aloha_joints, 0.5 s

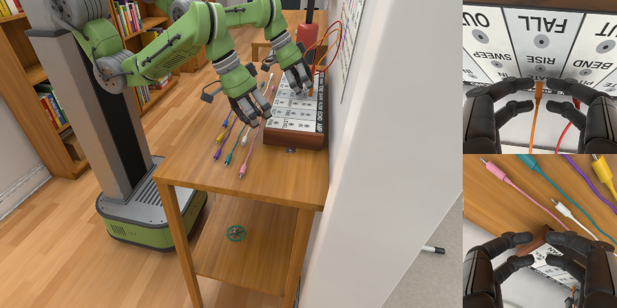R joints 6 15 -5 112 145 119 4, 576 -231 832, 43 4 -90, -60 76 -25, 15, tips 19 -16 130, 18 15 130, -18 15 130, -18 -16 131. L joints -21 13 37 52 15 -82 -43, 683 1 826, 56 -7 -83, -1 100 -9, 14, tips 18 15 131, 18 -15 130, -18 -16 130, -18 17 131. Torso joints 665. Base. Camera 689 -800 1183, -25 75 -61, 96 28 -4
[-0.371, 0.220, 0.654, 0.907, 0.256, -1.424, -0.744, 0.11, 0.018, 0.015, 0.131, 0.018, -0.015, 0.130, -0.018, -0.016, 0.130, -0.018, 0.017, 0.131, 0.113, 0.264, -0.090, 1.952, 2.531, 2.072, 0.070, 0.12, 0.019, -0.016, 0.130, 0.018, 0.015, 0.130, -0.018, 0.015, 0.130, -0.018, -0.016, 0.131, 0.665, 0.000, 0.000, 0.000]

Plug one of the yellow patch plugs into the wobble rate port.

[-0.384, 0.142, 0.722, 0.975, 0.280, -1.499, -0.712, 0.12, 0.018, 0.016, 0.131, 0.018, -0.016, 0.130, -0.018, -0.016, 0.131, -0.018, 0.016, 0.131, 0.091, 0.273, -0.081, 1.943, 2.449, 2.139, 0.014, 0.12, 0.019, -0.016, 0.130, 0.018, 0.016, 0.130, -0.018, 0.016, 0.130, -0.018, -0.016, 0.131, 0.665, 0.000, 0.000, 0.000]
